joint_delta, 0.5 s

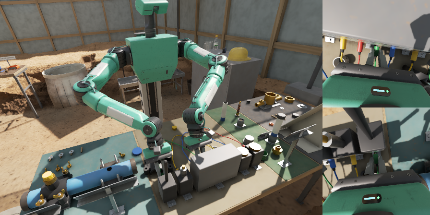R joints 79 33 -96 76 -115 60 -128, 769 -214 58, 40 0 -92, -1 -100 -1, 13. L joints 86 3 -110 58 74 -59 65, 772 -24 57, 40 2 -92, 0 -100 -2, 13. Torso joints 669. Base. Camera 1190 -335 642, -82 27 -51, 35 94 -6

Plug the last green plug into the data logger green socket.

R498483503461511494476487 L489486513449521503454487 B500500500
